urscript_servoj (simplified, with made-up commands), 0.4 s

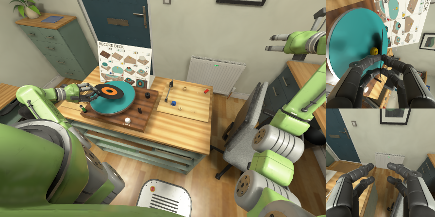R joints 20 33 47 68 64 -109 109, 727 -303 452, 87 20 -45, 22 -98 0, 30, tips 18 -23 147, 18 23 147, -18 23 147, -18 -23 147. L joints 63 0 84 16 100 -122 138, 481 518 188, 73 -43 -54, 47 -28 84, 0, tips 18 7 146, 18 -6 146, -18 -7 146, -18 7 146. Torso joints 732. Base. Head 15 54. Camera 104 20 709, 57 15 -81, 26 -97 0
right: servoj([0.3513, 0.5791, 0.8257, 1.1899, 1.1185, -1.9035, 1.8945])
right: rq_move(195)
right: set_thumb([0.018, -0.023, 0.147])
right: set_index([0.018, 0.023, 0.147])
right: set_middle([-0.018, 0.023, 0.147])
right: set_ring([-0.018, -0.023, 0.147])
left: servoj([1.1019, 0.0049, 1.4600, 0.2826, 1.7462, -2.1259, 2.4154])
left: rq_move(255)
left: set_thumb([0.018, 0.007, 0.146])
left: set_index([0.018, -0.006, 0.146])
left: set_middle([-0.018, -0.007, 0.146])
left: set_ring([-0.018, 0.007, 0.146])
set_torso([0.732])
set_base([0.000, 0.000, 0.0000])
set_head([0.2595, 0.9417])

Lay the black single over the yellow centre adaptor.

right: set_index([0.018, 0.023, 0.146])
right: set_middle([-0.018, 0.023, 0.146])
left: servoj([1.1013, -0.0075, 1.3932, 0.2962, 1.7073, -2.0732, 2.3279])
left: set_thumb([0.018, -0.001, 0.142])
left: set_index([0.018, 0.007, 0.140])
left: set_middle([-0.018, 0.004, 0.142])
left: set_ring([-0.018, -0.004, 0.141])
